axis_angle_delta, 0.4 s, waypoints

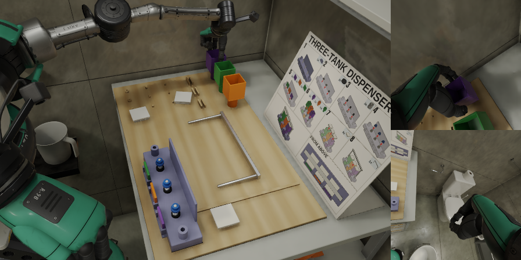R 313 -317 322, 0 1 -100, 90 -44 -1, 0, tips 15 37 123, 18 49 125, 7 44 68, -10 41 61, -22 40 55. L 638 502 106, 0 0 -100, 16 -99 0, 68, tips 15 -5 125, 24 -88 125, 6 -88 125, -10 -40 66, -22 -39 60. Base. Camera 413 -546 729, 10 73 -68, 99 -14 0

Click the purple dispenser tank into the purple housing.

right position: 0.0 0.0 0.0; thumb: 0.1 0.3 -0.1; index: 0.0 0.1 0.0; middle: 0.0 0.0 0.0; ring: 0.0 0.0 0.0; little: 0.0 0.0 0.0
left position: 0.0 0.0 0.0; gripper: 5.7; thumb: 0.0 -0.5 0.0; index: 0.0 0.6 0.0; middle: 0.0 0.5 0.0; ring: 0.0 0.0 0.0; little: 0.0 0.0 0.0
base: 0.0 0.0 0.0
